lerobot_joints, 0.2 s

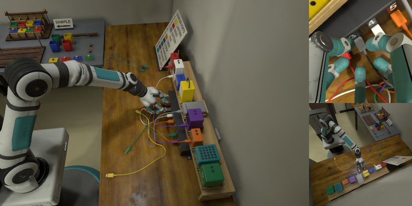R joints -36 26 106 118 -28 89, 644 301 62, 66 -2 -75, -75 1 -66, 39, tips 0 -27 146, 25 -9 146, 17 23 146, -16 21 146, -26 -8 147. Torso joints 471. Base. Camera 511 -348 906, 8 62 -78, 99 -12 1
{"j1.pos": -36.2, "j2.pos": 25.6, "j3.pos": 105.7, "j4.pos": 118.3, "j5.pos": -27.6, "j6.pos": 88.6, "grip.pos": 24, "thumb_x.pos": 0.0, "thumb_y.pos": -26.6, "thumb_z.pos": 146.4, "index_x.pos": 25.2, "index_y.pos": -8.6, "index_z.pos": 146.2, "middle_x.pos": 17.1, "middle_y.pos": 23.4, "middle_z.pos": 146.3, "ring_x.pos": -15.8, "ring_y.pos": 21.2, "ring_z.pos": 146.2, "little_x.pos": -25.5, "little_y.pos": -8.0, "little_z.pos": 146.6, "t1.pos": 470.5, "forward.pos": 0.0, "left.pos": 0.0, "turn_left.pos": 0.0}

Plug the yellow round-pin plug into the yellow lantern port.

{"j1.pos": -36.3, "j2.pos": 25.4, "j3.pos": 105.7, "j4.pos": 118.9, "j5.pos": -27.9, "j6.pos": 88.0, "grip.pos": 24, "thumb_x.pos": 0.0, "thumb_y.pos": -26.7, "thumb_z.pos": 146.4, "index_x.pos": 25.5, "index_y.pos": -8.7, "index_z.pos": 146.2, "middle_x.pos": 16.8, "middle_y.pos": 22.8, "middle_z.pos": 146.2, "ring_x.pos": -16.1, "ring_y.pos": 21.4, "ring_z.pos": 146.2, "little_x.pos": -25.9, "little_y.pos": -8.1, "little_z.pos": 146.5, "t1.pos": 470.5, "forward.pos": 0.0, "left.pos": 0.0, "turn_left.pos": 0.0}
